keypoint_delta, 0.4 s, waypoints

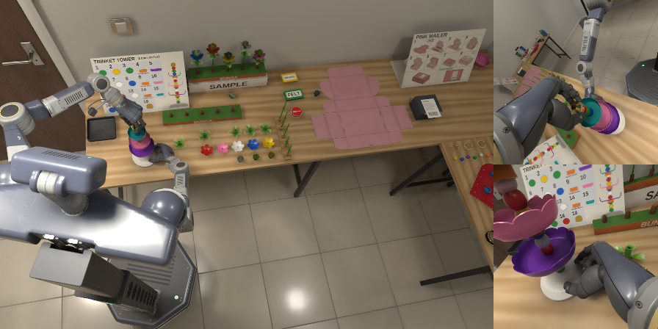R -312 1651 765, -76 64 8, 10 -1 100, 29, tips 18 17 124, 16 78 125, 6 44 72, -9 41 64, -22 39 58. L -351 1388 772, 0 100 1, -91 0 42, 19, tips 16 -29 124, 24 -63 125, 5 -64 125, -10 -43 56, -22 -42 51. Base. Camera 1685, 8 91 40, 100 -8 0

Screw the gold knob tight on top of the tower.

R500505498500499494501500503t497499500i499500500m500500499r500500500l500500500 L501500502518499498480499496t500465484i497520492m500517492r500500500l501501501 B500500500
